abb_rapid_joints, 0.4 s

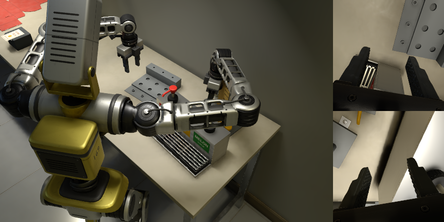R joints 111 79 -112 101 -78 91 -61, 379 -401 183, -10 11 -99, -99 13 12, 54. L joints 104 3 -96 71 105 -90 -52, 467 -41 239, 0 0 -100, 87 -50 0, 54. Torso joints 403. Base. Camera -559 -400 1062, 68 14 -72, 19 -98 0
T_ROB_R: MoveAbsJ [110.8,78.5,-111.5,100.6,-78.2,91.5,-61.2], vmax, fine, tool0;
T_ROB_R: g_MoveTo 54.0;
T_ROB_L: MoveAbsJ [103.5,3.0,-95.6,71.3,104.6,-89.8,-52.3], vmax, fine, tool0;
T_ROB_L: g_MoveTo 54.3;
Set_torso [402.6];
Set_base [0.0,0.0,0.0];

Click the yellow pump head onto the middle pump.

T_ROB_R: MoveAbsJ [107.3,82.8,-112.6,96.6,-84.9,86.5,-52.2], vmax, fine, tool0;
